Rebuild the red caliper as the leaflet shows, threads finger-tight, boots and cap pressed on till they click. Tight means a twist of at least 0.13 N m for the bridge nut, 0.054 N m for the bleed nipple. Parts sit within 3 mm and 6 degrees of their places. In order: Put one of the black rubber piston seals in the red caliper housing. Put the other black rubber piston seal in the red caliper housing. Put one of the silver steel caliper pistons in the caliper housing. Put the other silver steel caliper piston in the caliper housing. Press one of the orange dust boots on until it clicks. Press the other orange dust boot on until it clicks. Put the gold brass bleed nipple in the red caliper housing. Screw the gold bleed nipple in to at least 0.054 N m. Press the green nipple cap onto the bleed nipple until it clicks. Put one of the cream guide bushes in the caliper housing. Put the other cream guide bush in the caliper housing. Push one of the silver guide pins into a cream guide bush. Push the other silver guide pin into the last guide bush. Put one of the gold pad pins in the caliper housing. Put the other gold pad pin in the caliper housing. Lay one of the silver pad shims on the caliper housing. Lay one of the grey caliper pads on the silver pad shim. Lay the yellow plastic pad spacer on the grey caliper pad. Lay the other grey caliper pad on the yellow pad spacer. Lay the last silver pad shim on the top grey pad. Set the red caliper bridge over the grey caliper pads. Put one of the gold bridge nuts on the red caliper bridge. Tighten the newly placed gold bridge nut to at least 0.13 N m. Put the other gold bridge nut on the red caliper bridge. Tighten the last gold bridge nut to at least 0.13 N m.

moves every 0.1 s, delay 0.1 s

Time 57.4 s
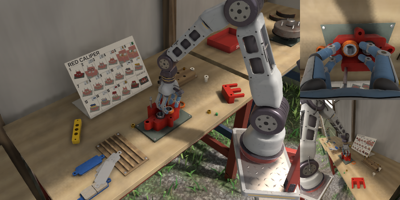C538 R510712512500600500425500434045t519469646i518530647m482530646r482470647e570584478

Rt500509500i500490500m500491500r500510500
R500500500t499506500i500495500m500495500r500505500
Rt499506500i500494500m500494500r500505500
Rt500503499i500496499m500496499r500503499
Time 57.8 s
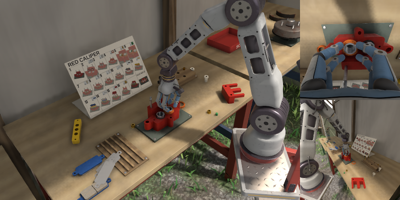C538 R510711512500600500425500434028t518477647i518522647m482523647r482478647e571583477

Rt500506498i500491497m500491497r500509497
Rt500501500i500499500m500498500r500502500
R500502500t500503499i500497499m500497499r500503499
R500505500t500499501i500503502m500502502r500497502
